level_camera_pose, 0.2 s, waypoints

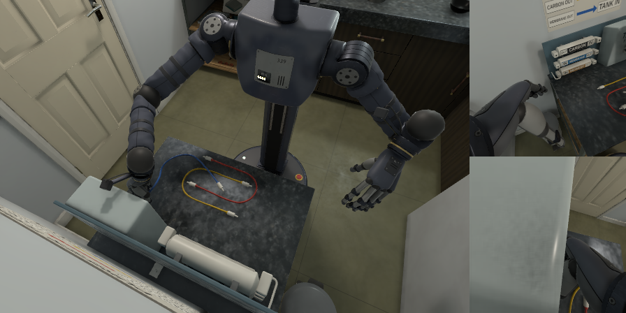R -333 769 333, 15 88 -44, -71 41 57, 0, tips 10 38 104, 18 60 108, 6 45 62, -11 43 56, -22 42 50. L 296 622 316, -40 91 9, 41 9 91, 96, tips 15 12 123, 21 -106 124, 4 -106 125, -13 -107 122, -28 -104 102. Base. Camera 855, -3 83 56, 100 4 0
R417692333515588456429541557000t500500500i500500500m500500500r500500500l500500500 L574656329460591509541509591096t500500500i500500500m500500500r500500500l500500500 B500500500

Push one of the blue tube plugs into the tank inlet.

R416692333518587454424542549000t511523481i507470477 L574656328460591510541509591096 B500500501
